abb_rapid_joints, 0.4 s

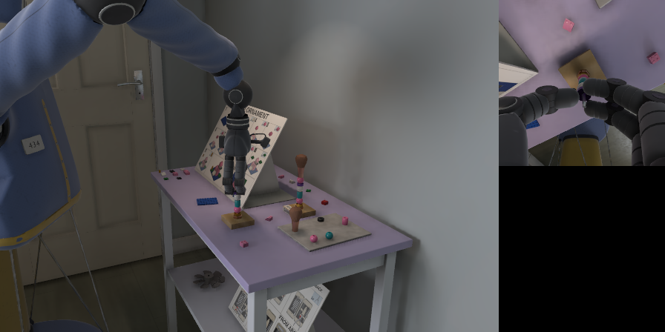R joints 123 20 -116 109 -67 25 -89, 696 -9 93, -1 0 -100, -6 -100 0, 5, tips 0 -15 159, 15 10 160, -15 14 161. Torso joints 456. Base. Camera 821 -1088 508, -8 95 -30, 100 9 0
MoveAbsJ [123.2,19.5,-116.1,109.1,-66.7,25.1,-88.9], vmax, fine, tool0;
g_MoveTo 4.6;
Set_thumb [0.0,-15.0,158.9];
Set_index [15.2,10.3,159.9];
Set_middle [-15.2,13.9,160.7];
Set_torso [455.7];
Set_base [0.0,0.0,0.0];

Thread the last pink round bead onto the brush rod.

MoveAbsJ [125.4,19.5,-116.4,107.8,-67.1,27.7,-90.9], vmax, fine, tool0;
g_MoveTo 20.3;
Set_thumb [0.0,-22.0,158.9];
Set_index [15.2,20.2,159.9];
Set_middle [-15.2,20.6,160.7];
